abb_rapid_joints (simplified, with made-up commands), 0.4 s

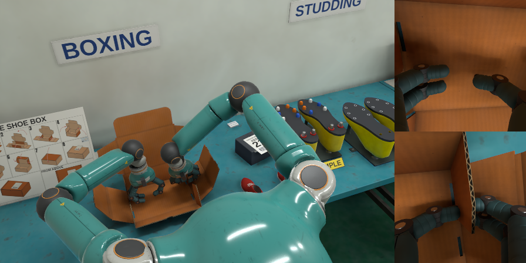R joints 131 33 -118 97 -91 67 9, 530 -82 28, 29 -30 -91, -20 -95 25, 0, tips 0 -8 128, 12 9 127, -12 8 132. L joints 97 47 -72 92 -93 81 -33, 522 76 21, -1 -10 -100, -13 -99 10, 30, tips 0 24 129, 12 -21 131, -12 -25 131. Torso joints 414. Base. Camera -354 249 949, 74 -32 -59, -44 -90 -6
T_ROB_R: MoveAbsJ [130.8,33.3,-118.3,97.2,-91.4,66.6,8.7], v10, fine, tool0;
T_ROB_R: g_MoveTo 0.0;
T_ROB_R: Set_thumb [0.0,-8.3,128.5];
T_ROB_R: Set_index [11.5,8.7,126.8];
T_ROB_R: Set_middle [-11.5,7.5,132.4];
T_ROB_L: MoveAbsJ [96.7,47.4,-72.3,91.7,-93.1,81.0,-32.8], v10, fine, tool0;
T_ROB_L: g_MoveTo 30.0;
T_ROB_L: Set_thumb [0.0,24.1,129.5];
T_ROB_L: Set_index [11.5,-21.1,130.9];
T_ROB_L: Set_middle [-11.5,-24.8,131.4];
Set_torso [413.8];
Set_base [0.0,0.0,0.0];

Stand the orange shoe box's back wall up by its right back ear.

T_ROB_R: MoveAbsJ [129.8,32.4,-118.4,95.4,-90.2,67.1,6.8], v20, fine, tool0;
T_ROB_R: Set_thumb [0.0,6.6,118.4];
T_ROB_R: Set_index [11.5,-6.3,123.8];
T_ROB_R: Set_middle [-11.5,-7.5,121.4];
T_ROB_L: MoveAbsJ [95.6,63.6,-62.5,114.6,-90.1,75.5,-25.4], v300, fine, tool0;
T_ROB_L: g_MoveTo 24.1;
T_ROB_L: Set_thumb [0.0,21.7,128.6];
T_ROB_L: Set_index [11.5,-17.2,129.6];
T_ROB_L: Set_middle [-11.5,-18.5,129.8];
